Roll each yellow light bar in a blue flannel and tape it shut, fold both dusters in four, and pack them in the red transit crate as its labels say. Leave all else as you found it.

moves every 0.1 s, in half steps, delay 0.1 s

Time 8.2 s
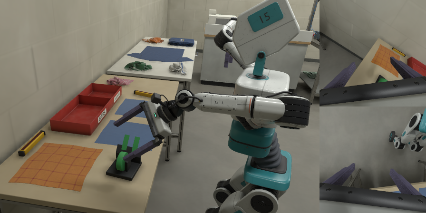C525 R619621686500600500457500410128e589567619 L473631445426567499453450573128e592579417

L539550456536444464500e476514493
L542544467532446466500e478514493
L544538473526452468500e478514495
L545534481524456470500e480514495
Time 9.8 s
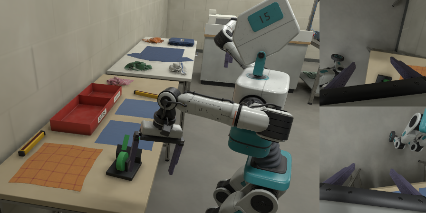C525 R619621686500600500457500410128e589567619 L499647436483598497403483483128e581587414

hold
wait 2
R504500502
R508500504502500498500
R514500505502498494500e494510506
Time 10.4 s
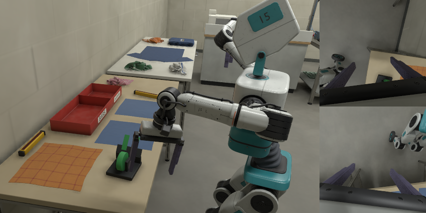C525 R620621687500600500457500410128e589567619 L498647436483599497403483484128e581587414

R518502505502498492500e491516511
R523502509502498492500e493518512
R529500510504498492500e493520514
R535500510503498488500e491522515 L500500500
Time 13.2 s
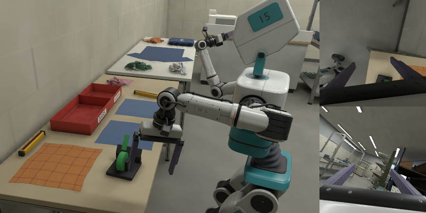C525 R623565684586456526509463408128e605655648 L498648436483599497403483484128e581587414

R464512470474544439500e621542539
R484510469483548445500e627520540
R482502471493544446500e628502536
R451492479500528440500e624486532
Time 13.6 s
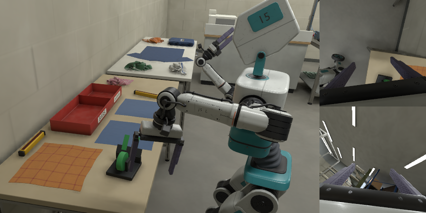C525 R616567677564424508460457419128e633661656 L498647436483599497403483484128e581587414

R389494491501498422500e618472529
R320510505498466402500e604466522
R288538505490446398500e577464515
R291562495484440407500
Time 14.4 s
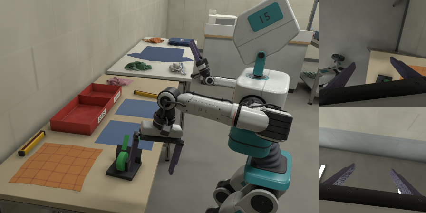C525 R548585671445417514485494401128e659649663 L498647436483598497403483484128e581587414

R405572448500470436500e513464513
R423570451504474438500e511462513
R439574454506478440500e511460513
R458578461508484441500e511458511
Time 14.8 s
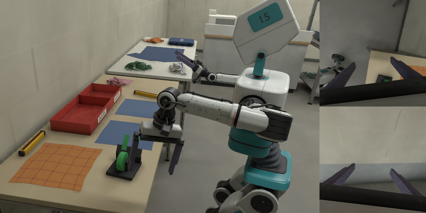C525 R527605659409458496506498400128e663640666 L498648436483598497403483484128e581587414

R476584469508486441500e517456509
R495590482506490440500e518456507
R514596503504496438500e522454505
R536598524504502436500e528444502
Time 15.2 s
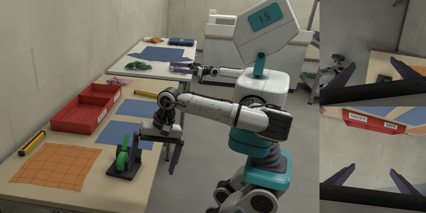C525 R525625656401503488512498401128e667631667 L498648436483598497403483484128e581587414

R559592548502508434500e536426500
R572572568498516438500
R568544570497522450500e528412492 Le500500500
R554520557500520460500e513412491
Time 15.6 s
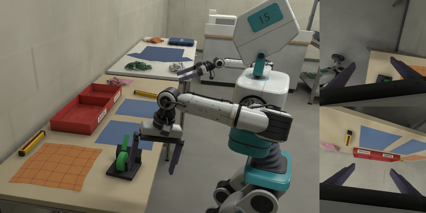C525 R539640669411545498499494400128e674612666 L498647436483598497403483484128e581587414

R538510536500516466500e498418492
R525500520500514470500e488422493
R516498507500510472500e476424493
R508500494500508474500e465428492
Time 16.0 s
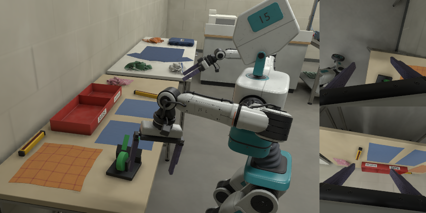C525 R546642674425566507488496401128e671595665 L498647436483598497403483484128e581587414

R499500484501506476500e459438492
R492502472501502478500e451446493
R488506463501500478500e447450493
R483510455499500478500e443458493
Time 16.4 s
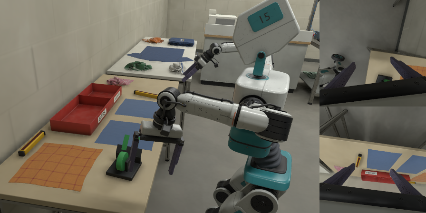C525 R544642668438578509484499401128e661582663 L498647436483598497403483484128e581587414

R483514449497498480500e441466494
R483516445499498482500e441472494
R484516441499496482500e441478494
R484520439497496482500e443484491
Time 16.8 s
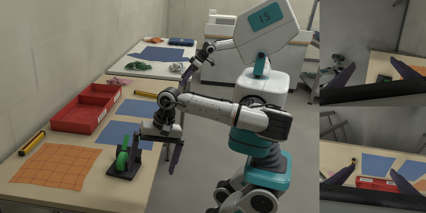C525 R541646656451587507486500401128e647575661 L498647436483598497403483484128e581587414

R486522437495496484500e445490491
R488522437495494486500e447494493
R492520438495494486500e451496493
R492520442495494486500e453498493
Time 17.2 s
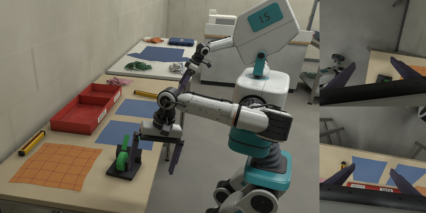C525 R538650642461592503489498401128e635573659 L498647436483598497403483484128e581587414

R495520444495494488500e457502493
R497518448495496490500e462504494
R499516454495496490500e466504494
R499514458496496492500e472504496
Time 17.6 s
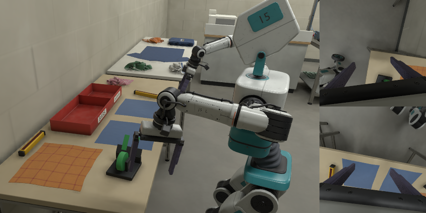C525 R537654630469595499492496400128e626574658 L498647436483598497403483484128e581587414

R500514464498496494500e476506495
R500510472498496494500e480506495
R501508478e484504497
R501506484498498496500e490502499
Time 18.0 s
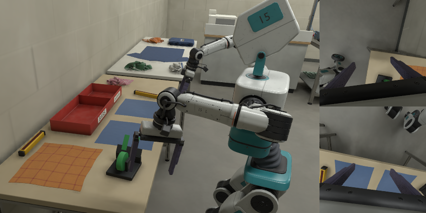C525 R537657624473596497494495400128e622575657 L498648436483598497403483484128e581587414

R501504490e494502498
Re498502500
hold
hold
R500500500
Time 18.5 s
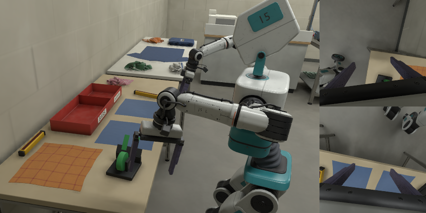C525 R537657622475597496495494400128e621575657 L498648436483599497403483484128e581587414

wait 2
R502496506
R503492514500502502500
R503488522
R506484528502502504500e522490501
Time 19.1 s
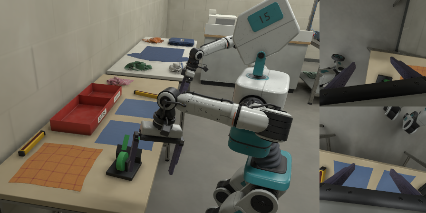C525 R538656625474596496494494400128e623575658 L498648436483599497403483484128e581587414

R508482534502502504500e530486500
R510478539502502506500e536490504
R513474547502504506500e543494507
R517470549502504506500e549496507
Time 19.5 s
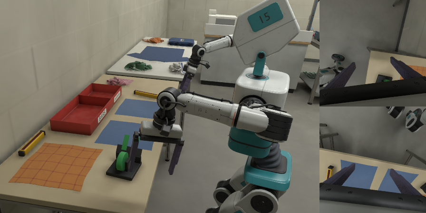C525 R540651634469595498492495400128e631573658 L498647436483599497403483484128e581587414

R521468551500502508500e553498507
R523468553501502510500e559500506
R525468553499502510500e560504506
R529468552499502510500e562510506
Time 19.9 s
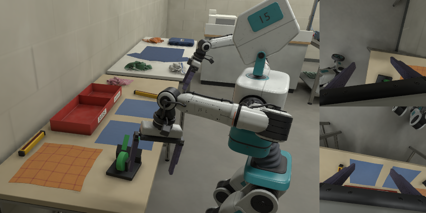C525 R545644645462593498491494401128e644573660 L498648436483599497403483484128e581587414

R531466550497502512500e566514506
R531470544495500514500e566522506
R530472538495498514500e564530506
R530476530493496516500e562538506
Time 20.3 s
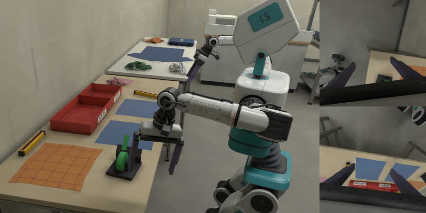C525 R552637655453588495492490401128e659579662 L498648436483599497403483484128e581587414

R528480524491494519500e560544504
R521484517489494519500e554548505
R515488509487494521500e547558507
R508494502485494521500e539568510
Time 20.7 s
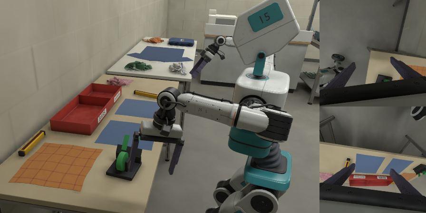C525 R557633659440578485499481402128e672591663 L498647436483599497403483484128e581587414

R502500492483496521500e527570508
R491506485479498519500e515572509
R480510475475500518500
R472514466471500514500e489578513
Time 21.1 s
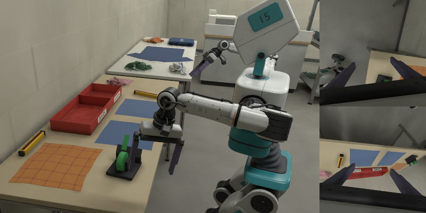C525 R555634656429565472505465406128e676608665 L498648436483599497403483484128e581587414

R463518456469498510500e475576514 Le500500500
R459522448470496506500e463570514
R456520441472494500500e451562513
R458526434474492494500e441554512
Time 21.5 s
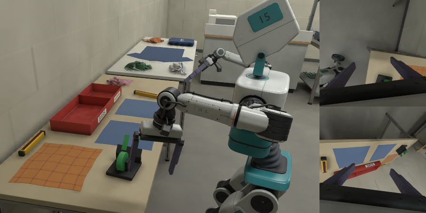C525 R547638644428553456510445417128e667623668 L498647436483599497403483484128e581587414

R458528430475488489500e430544510
R459532426479484485500e424532509
R461534424487482483500e418518507
R467534422493482480500e418504505
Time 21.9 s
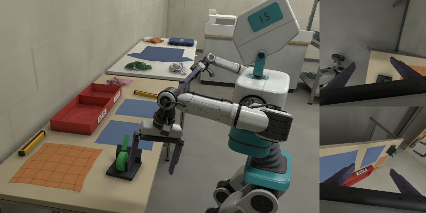C525 R537645628439552440512432428128e650631670 L498647436483598497403483484128e581587414

R473532421497480476500e414496501
R477532425503480476500e412486497
R482532431509482475500e413476493
R488532439515482477500e421466491
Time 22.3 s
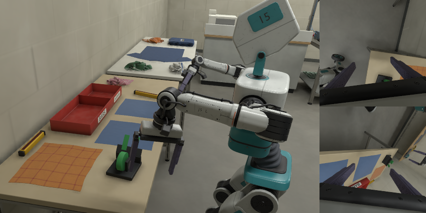C525 R532652611460563433510431429128e631628670 L498648436483598497403483484128e581587414

R493532450519484477500e429458488
R496530462521486479500e431450484
R498528474525490478500e439446482
R499524488529492480500e443442477 Le500498500
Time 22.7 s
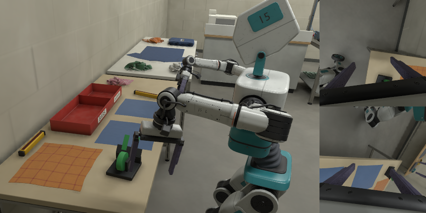C525 R531659602479578441507441419128e615617666 L498647436483598497403483484128e581587414

R498522498529494482500e448442475
R499518510531496484500e458442474
R499512518531500486500e462442472
R500508526531502488500e472444474
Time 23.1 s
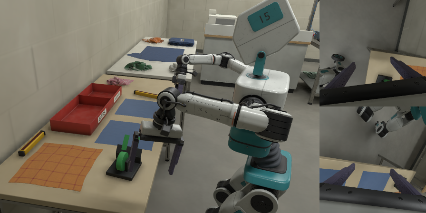C525 R531663603490590458504458409128e607608662 L498648436483598497403483484128e581587414

R500504530529502490500e476446473
R498498534528502492500e480450473
R498494534526504492500e482454473
R498492534524506495500e486458475
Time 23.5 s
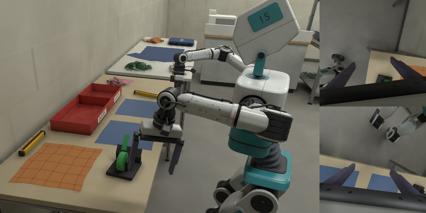C525 R530663611497598482499481402128e601593655 L498648436483598497403483484128e581587414

R498490532522504497500e491464479
R500490530520504497500e493470480
R499492524516504497500e493476482
R499492518510504497500e495484488
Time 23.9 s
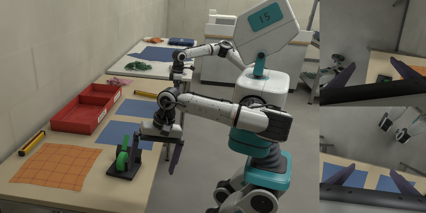C525 R530661618500600496495496400128e599586650 L498648436483598497403483484128e581587414

R499494512508502500500e498488492
R500498508e500492496
hold
hold
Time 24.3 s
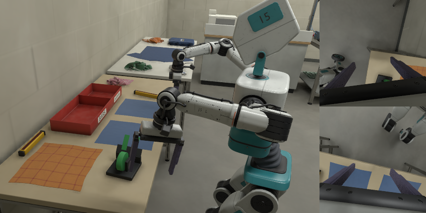C525 R530660620500600500494500400128e599585649 L498648436483599497403483484128e581587414

hold
B500500496
B500500483
B500500466
R500500504500502500500 L498500504 B500500451
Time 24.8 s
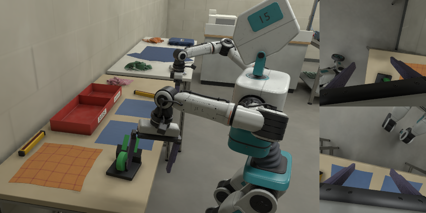C525 R533660623500600500491500400128e601585650 L495648440483598498402483487128e578587415

B500500441
R502500502 B500500437
B500500438
B500500445
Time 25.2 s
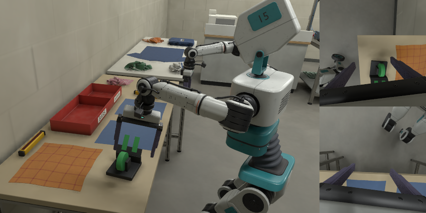C525 R553660641500600500470500405128e627585654 L479648470483599501402483507128e553587430

B500500457
R498500498 B500500473
L500500498
R498500498 L500500496 B506500500
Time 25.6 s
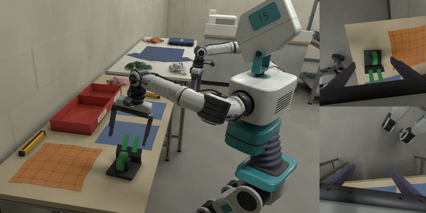C525 R563660648500600500461500408128e638585653 L473648484483599502403483516128e544587437

B516500502
B527500500
B537500500
B545500500
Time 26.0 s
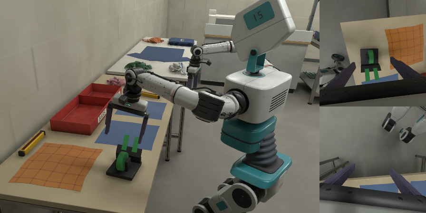C525 R555660655500600500462500408128e630585661 L466647491483598503403483516128e537587444

R498500500 B552500500
B558500500
B562500500
B565500500
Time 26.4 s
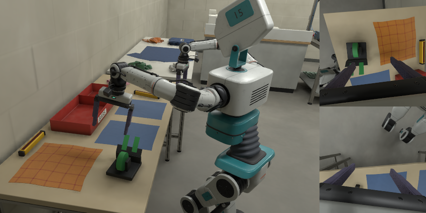C525 R537660673500600500462500408128e612585678 L448648509483598503403483516128e519587462

B566500500
B565500500
B561500500
B557500500
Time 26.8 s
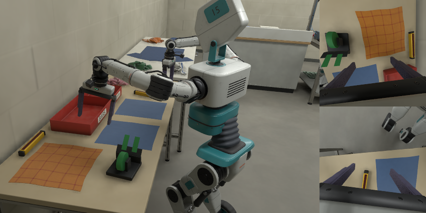C525 R516660693500600500462500408128e591585699 L427648529483599502403483516128e498587482

B552500500
B545500500
B536500500
B526500500
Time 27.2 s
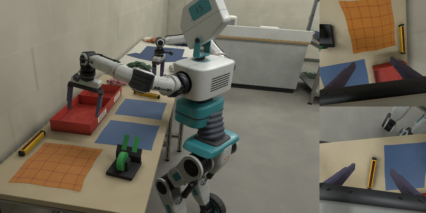C525 R502660708500600500462500408128e577585713 L412648544483599502403483516128e484587496

B516500500
hold
hold
L500500500 B495500500
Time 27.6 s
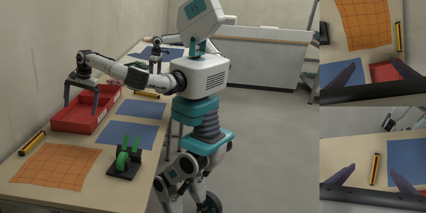C525 R499660710500600500462500408128e574585716 L410648546483599502403483516128e481587499

B491500501
B493500501
hold
hold
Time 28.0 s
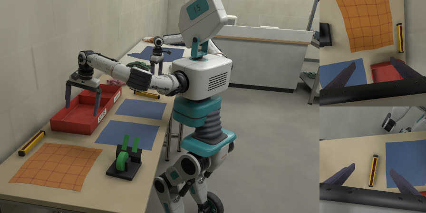C525 R501660708500600500462500408128e576585714 L412647543483598503403482515128e483587497

hold
hold
hold
hold
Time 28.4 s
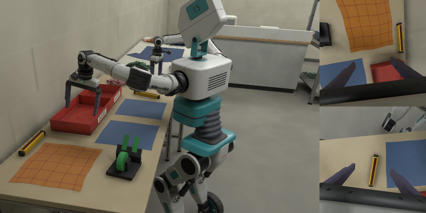C525 R501660708500600500462500408128e575585714 L412648544483599502403483516128e483587497

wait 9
B498500500
B495500500
B494500500
hold
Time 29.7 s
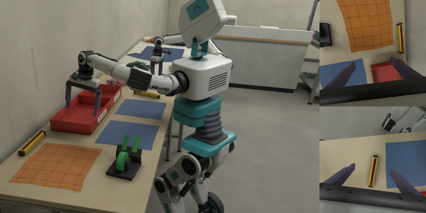C525 R502660707500600500462500408128e577585713 L413648543483598502403483516128e484587496

R494506502500500500487 L482508499500500500487 B502500500
R482516505 L444526495500500502500
R474524506500500500474 L413540491500498504473
R474524504 L407542488500498506500
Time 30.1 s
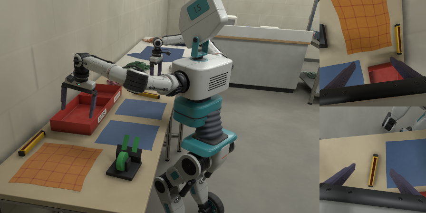C525 R498663708500600500462500408105e573587713 L402653542482598503403482515124e477592499

R474522506500502500485 L409540488500498508464
R474524508 L407540492500498508500
R474524508500500500487 L403540492500498506487
R474522506 L405540488500498506500
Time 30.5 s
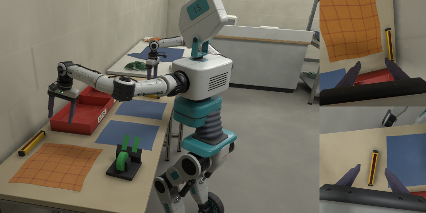C525 R493668709500600500461500408077e567590711 L382661540478597503404478514075e463607505

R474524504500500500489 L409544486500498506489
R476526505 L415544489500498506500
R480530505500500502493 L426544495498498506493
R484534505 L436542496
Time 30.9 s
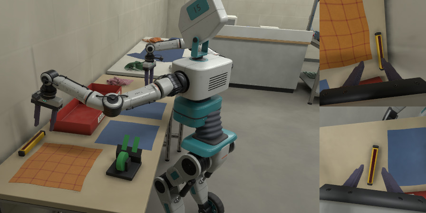C525 R488674710500600499461500408059e562595710 L364671538475597504404475512057e452627522

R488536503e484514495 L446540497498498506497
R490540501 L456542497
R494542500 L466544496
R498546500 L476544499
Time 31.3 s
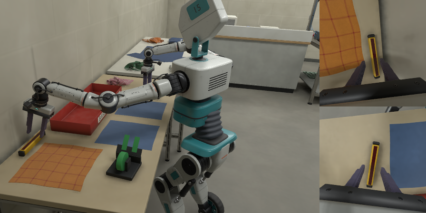C525 R486683711500600500461500408059e559599709 L354681537474596504404473512054e446628533

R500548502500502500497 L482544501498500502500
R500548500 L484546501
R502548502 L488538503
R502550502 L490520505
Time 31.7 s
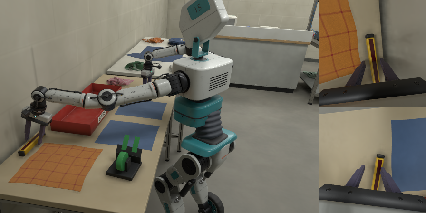C525 R485687710498600498461497408056e559603710 L352690537473596504405472512054e444629539

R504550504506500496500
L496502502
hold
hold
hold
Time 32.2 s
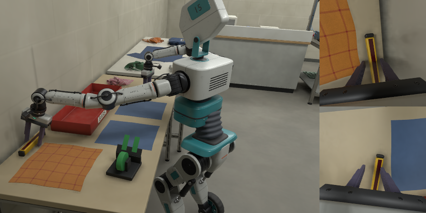C525 R485687710498600497461496408055e559603710 L351691537472596504405472512054e444628540

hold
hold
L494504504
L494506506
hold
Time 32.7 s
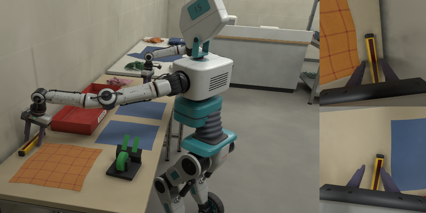C525 R485687710498600496461496408055e559603710 L351691537472596504405472512054e444628541

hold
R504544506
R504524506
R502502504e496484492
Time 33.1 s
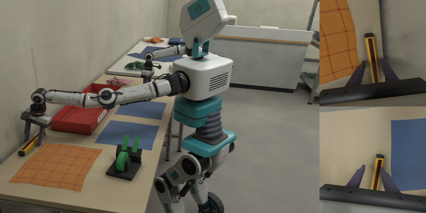C525 R485687710498600497461496408056e559603710 L351691538472596504405472512054e444628541

R498482504e491480491
R488468501506500498503e487482487
R470472498e473492478
R456488497502500500504e458506469
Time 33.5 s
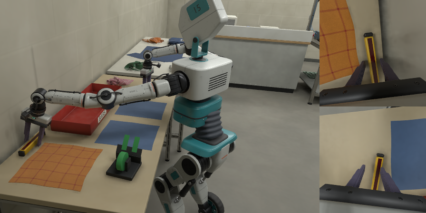C525 R483683711500600499461499408056e556600707 L350691538473596503405472512054e444628541

R448500495e450518461
R450502497e451522459
R470502498
hold
